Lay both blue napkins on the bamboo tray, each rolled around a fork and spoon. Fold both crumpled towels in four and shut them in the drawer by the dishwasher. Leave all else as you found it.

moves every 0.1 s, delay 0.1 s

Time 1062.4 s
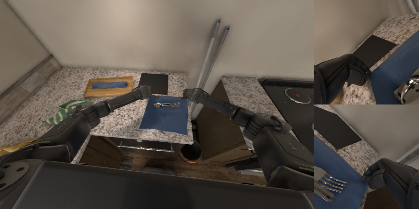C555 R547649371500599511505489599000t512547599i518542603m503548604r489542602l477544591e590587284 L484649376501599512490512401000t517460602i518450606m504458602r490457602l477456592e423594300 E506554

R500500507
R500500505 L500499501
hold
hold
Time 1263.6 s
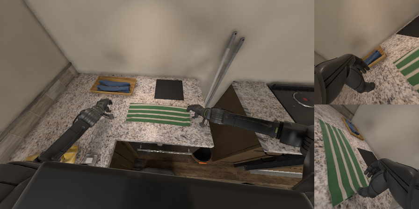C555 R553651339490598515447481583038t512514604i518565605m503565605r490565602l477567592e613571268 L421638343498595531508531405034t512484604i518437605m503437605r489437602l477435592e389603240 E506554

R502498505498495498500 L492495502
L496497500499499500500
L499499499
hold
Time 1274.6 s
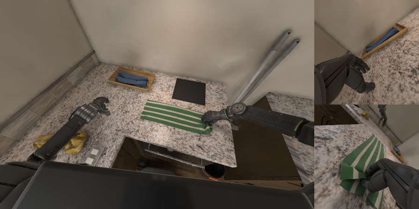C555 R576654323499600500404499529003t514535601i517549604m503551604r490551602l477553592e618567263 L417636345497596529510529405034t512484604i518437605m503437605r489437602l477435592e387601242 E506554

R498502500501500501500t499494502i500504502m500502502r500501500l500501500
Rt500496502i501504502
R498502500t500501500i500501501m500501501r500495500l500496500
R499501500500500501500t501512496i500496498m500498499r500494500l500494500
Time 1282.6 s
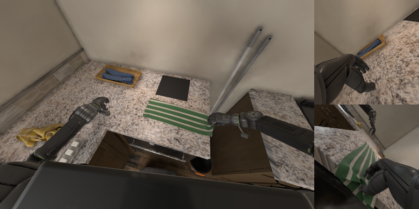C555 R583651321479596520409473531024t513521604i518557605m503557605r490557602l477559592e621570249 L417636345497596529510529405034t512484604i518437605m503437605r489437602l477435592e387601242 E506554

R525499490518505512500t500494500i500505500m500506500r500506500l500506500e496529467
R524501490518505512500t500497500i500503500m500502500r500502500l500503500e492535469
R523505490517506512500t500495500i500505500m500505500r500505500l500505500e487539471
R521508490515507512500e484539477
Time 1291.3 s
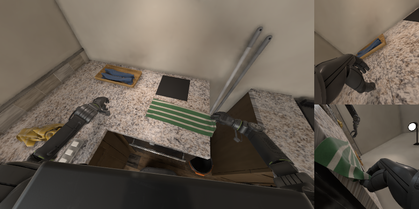C555 R587652332459571557426438525000t516533603i519544606m507544606r490539602l477540592e605602241 L417636345497596529510529405034t512484604i518437605m503437605r489437602l477435592e387601242 E506554

R500476499498500494500
R499475500498500494500
R498476500498499494500
R497476500498499493500
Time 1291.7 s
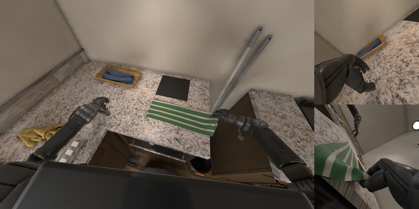C555 R587645332464576555421444526000t516533603i519544606m507544606r490539602l477540592e610597237 L417636345497596529510529405034t512484604i518437605m503437605r489437602l477435592e387601242 E506554

R495476501498500493500
R493476501498500492500m497489494
R491476501497500492500
R490477501497500491500
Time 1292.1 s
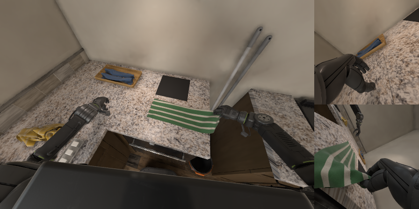C555 R586638332471580553417452527000t516533603i519544606m507544606r490539602l477540592e614591235 L417636345497596529510529405034t512484604i518437605m503437605r489437602l477435592e387601242 E506554

R490478502497500491500
R490481502498500491500
R492485502498500493500
R494489501499500495500
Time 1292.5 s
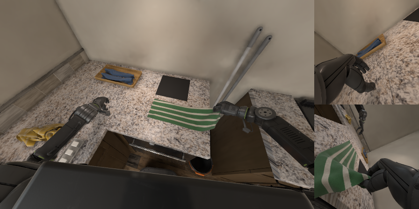C555 R583631333480584550412462529000t516533603i519544606m507544606r490539602l477540592e619583236 L417636345497596529510529405034t512484604i518437605m503437605r489437602l477435592e387601242 E506554

R496492500499500497500
hold
hold
hold
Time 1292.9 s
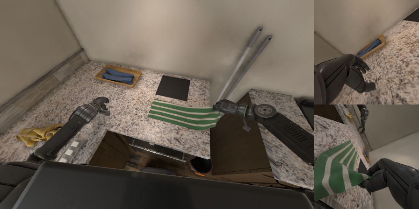C555 R582629333483586549411465530000t516533603i519544606m507544606r490539602l477540592e620580236 L417636345497596529510529405034t512484604i518437605m503437605r489437602l477435592e387601242 E506554

hold
hold
hold
hold
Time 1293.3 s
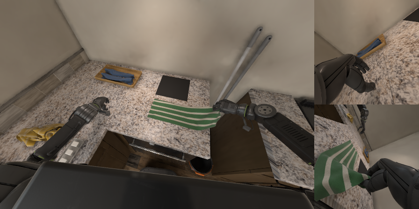C555 R582629333483586549411465529000t516533603i519544606m507544606r490539602l477540592e620580236 L417636345497596529510529405034t512484604i518437605m503437605r489437602l477435592e387601242 E506554

R498497500500500499500 L505498497500503499500t500501500i500499500m500499500r500499500l500499500
R496495500 L511496495500506498500t500502500i500498500m500498500r500498500l500498500
R492491502499500497500 L519494492500511497500
R489488502498500496500 L525492490500514497500t500502500i500498500m500498500r500498500l500498500
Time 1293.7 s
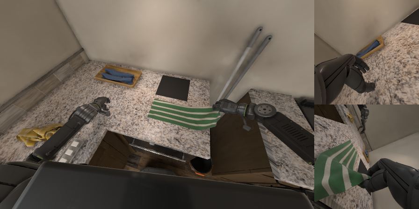C555 R581628334484586549411466529000t516533603i519544606m507544606r490539602l477540592e620580237 L419635344499596529507529404037t512485604i518436605m503436605r489436602l477434592e386600242 E506554

R487486503498500495500e504488509 L528491489500516496500
R487485503499500496500 L530490489500517496500t500502500i500498500m500499500r500498500
R487486503499500496500 L530490489499517496500m500499500l500499500
R487487503499499496500 L531490488499517496500t501502500m500499500l500498500
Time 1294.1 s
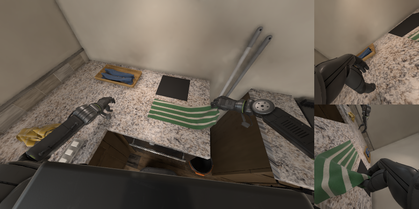C555 R577624335488587547409471530000t516533603i519544606m507543606r490539602l477540592e621576239 L429632341508596528490529405040t512487604i518434605m503434605r489434602l477432592e383596242 E506554

R486488504498499496500 L531490488499517497500m500499500l500499500
R486488504498500496500 L532490488500516497500i500499500m500499500r500499500l500499500
R485488504498500496500 L532491488500516497500t500501500m500499500
R486488504499500496500 L532491488500516498500t500501500i500499500m500499500r500499500l500499500
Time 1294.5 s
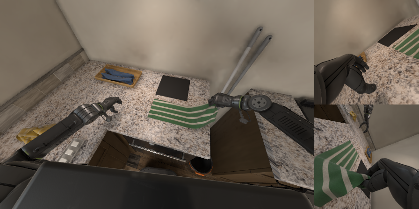C555 R573620336492589545408477530000t516533603i519544606m507543606r490539602l477540592e621575242 L440629337516595525474529408043t513488604i518433605m503433605r489433602l477431592e380591245 E506554

R485489504499500496500 L532491488500516498500m500499500r500499500
R486490504499500496500 L531491488500516499500t500501500i500499500m500499500r500499500l500499500
R485491504499500495500 L532491489501516499500
R485490504499500496500 L532491489501515499500t500501500i500499500m500499500r500499500l500499500
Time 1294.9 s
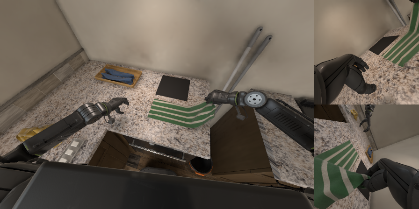C555 R568617338496590544407481530000t516533603i519544606m507543606r490539602l477540592e621575245 L451627334521595522458529414044t513489604i518432605m503432605r489432602l477430592e379589250 E506554

R485491504499500496500 L532491489500515499500t500501500
R484491504499500496500 L532491488500515499500t500501500i500499500m500499500r500499500l500499500
R484491504499500496500 L532491488500515499500
R484491504499500496500 L532492487500515500500t500501500i500499500m500499500r500499500
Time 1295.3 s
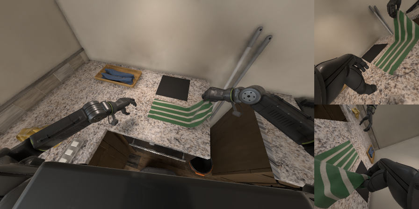C555 R563614340501591542406487531000t516533603i519544606m507543606r490539602l477540592e619576249 L462624330525595518444530423046t513490604i518431605m503431605r489431602l477429592e380590255 E506554

R484492505499500496500 L532492488500514500500
R484493504499500496500 L532492488500514500500
R485493504499500496500 L530492489500513500500
R486493504499500497500 L527493490500511500500
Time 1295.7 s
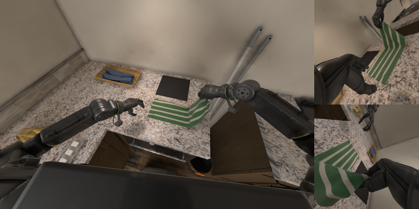C555 R558611342505591541405491531000t516533603i519544606m507543606r490539602l477540592e617578255 L472621326528595514432530433047t513491604i518431605m503430605r489430602l477428592e383592260 E506554

R489495503499500497500 L521495491500509500500
R491497502 L516496493499506499500
L509497495500504500500
L504499497
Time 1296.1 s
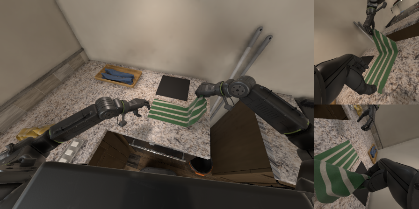C555 R555610343508591540405495531000t516533603i519544606m507543606r490539602l477540592e615579259 L480620323529595511426529440048t513491604i518431605m503430605r489430602l477428592e387595265 E506554

L501499498500501500500
hold
hold
R500499499
